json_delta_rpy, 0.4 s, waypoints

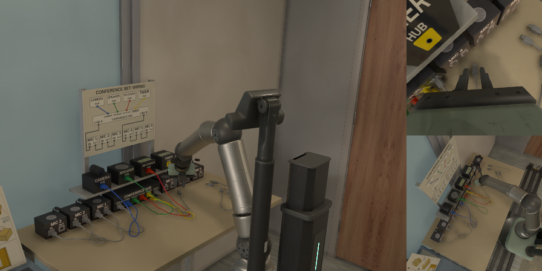R 577 -205 51, 39 -31 -87, -63 -78 0, 25. Base. Camera -650 1101 806, 62 -73 -28, -76 -65 4

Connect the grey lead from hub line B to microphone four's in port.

{"arm": {"position": {"x": 0.0, "y": -1.3, "z": -32.5}, "rotation": {"roll": 0.0, "pitch": 0.0, "yaw": 0.5}}}
